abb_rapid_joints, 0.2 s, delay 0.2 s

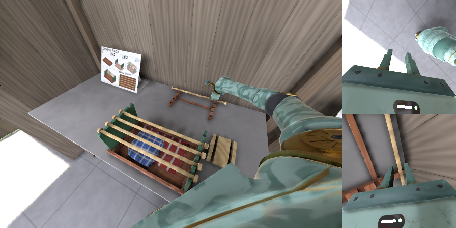R joints 50 60 -58 60 66 -52 -17, 558 -611 81, 48 -31 -82, 49 -68 54, 28. L joints 111 96 -104 112 127 -114 28, 330 506 254, 0 1 -100, -42 -91 0, 36. Torso joints 397. Base. Head -28 48. Camera 117 -37 611, 59 -31 -74, -47 -88 0
T_ROB_R: MoveAbsJ [50.1,59.8,-57.9,60.0,65.5,-51.7,-16.5], vmax, fine, tool0;
T_ROB_R: g_MoveTo 27.9;
T_ROB_L: MoveAbsJ [111.2,96.1,-104.2,111.7,126.8,-114.2,28.4], vmax, fine, tool0;
T_ROB_L: g_MoveTo 35.9;
Set_torso [396.7];
Set_base [0.0,0.0,0.0];
Set_head [-27.9,47.9];

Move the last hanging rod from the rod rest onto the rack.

T_ROB_R: MoveAbsJ [49.8,59.7,-58.0,60.3,64.4,-51.2,-15.5], vmax, fine, tool0;
